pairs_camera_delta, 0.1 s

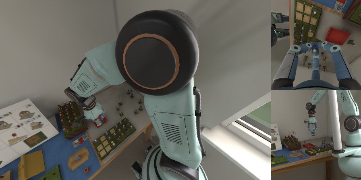R -213 182 539, 4 71 70, -46 -61 64, 6, tips 0 -12 146, 10 5 146, -9 5 146. Base. Head -41 46. Camera 698, 0 -70 -72

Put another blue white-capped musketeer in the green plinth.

position x=-10 y=+50 z=-9 rotation rx=-0.5 ry=-7.3 rz=-7.5 grip=-6 thumb thumb_x=+0 thumb_y=+7 thumb_z=-3 index index_x=-1 index_y=-4 index_z=-1 middle middle_x=+4 middle_y=-7 middle_z=-4 | base forward=+0 left=+0 turn_left=+0.0
